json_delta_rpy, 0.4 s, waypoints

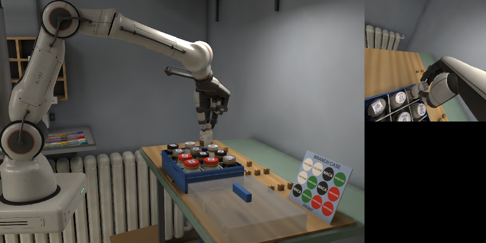R 622 247 166, -1 3 -100, 48 88 3, 28, tips 21 43 176, 34 93 178, 9 92 177, -15 61 80, -31 60 72. Base. Camera 492 -1003 446, 3 98 -21, 100 -3 -1

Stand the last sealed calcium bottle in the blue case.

{"arm": {"position": {"x": 0.2, "y": 0.3, "z": -43.1}, "rotation": {"roll": 0.0, "pitch": -0.2, "yaw": 0.0}, "grip": 0.10, "thumb": {"thumb_x": 1.5, "thumb_y": 16.0, "thumb_z": -4.7}, "index": {"index_x": -0.9, "index_y": -9.5, "index_z": -2.9}, "middle": {"middle_x": 0.0, "middle_y": -6.9, "middle_z": -2.5}, "ring": {"ring_x": 0.5, "ring_y": -0.2, "ring_z": -0.7}, "little": {"little_x": 0.6, "little_y": 0.0, "little_z": 0.0}}, "base": {"forward": -0.1, "left": 0.0, "turn_left": 0.0}}
